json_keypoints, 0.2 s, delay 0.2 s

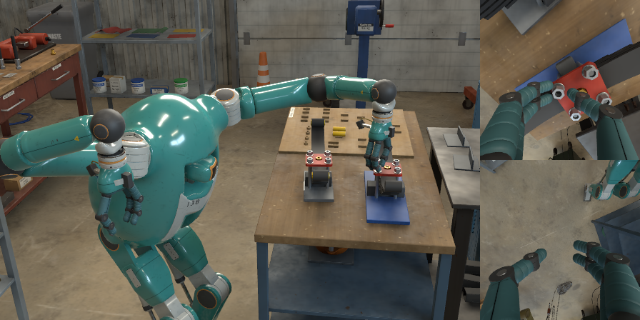R 267 -460 233, 0 0 -100, 0 100 0, 40, tips 0 -29 145, 12 28 146, -12 28 146. L 589 323 129, 0 0 -100, 21 98 0, 21, tips 0 20 145, 12 -19 147, -12 -19 147. Base. Camera 1116 -1247 886, -50 76 -41, 84 54 -4
{"right": {"points": [267.1, -460.0, 353.3, 266.8, -490.0, 233.3, 266.6, -429.8, 233.3], "thumb": [0.0, -29.3, 145.1], "index": [11.5, 28.3, 146.3], "middle": [-11.5, 27.6, 146.4]}, "left": {"points": [590.0, 322.5, 249.1, 593.9, 343.0, 129.2, 585.1, 302.5, 129.1], "thumb": [0.0, 19.6, 145.4], "index": [11.5, -18.8, 146.6], "middle": [-11.5, -19.0, 146.6]}, "base": [0.0, 0.0, 0.000]}

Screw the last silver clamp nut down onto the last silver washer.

{"right": {"points": [267.0, -460.0, 353.3, 266.7, -490.3, 233.3, 266.6, -429.5, 233.3], "index": [11.5, 28.4, 146.2], "middle": [-11.5, 27.3, 146.5]}, "left": {"points": [588.0, 322.2, 249.1, 574.5, 338.1, 129.1, 600.7, 306.0, 129.1], "thumb": [0.0, 19.7, 145.3], "index": [11.5, -19.2, 146.7], "middle": [-11.5, -19.0, 146.7]}, "base": [0.1, -0.1, 0.000]}
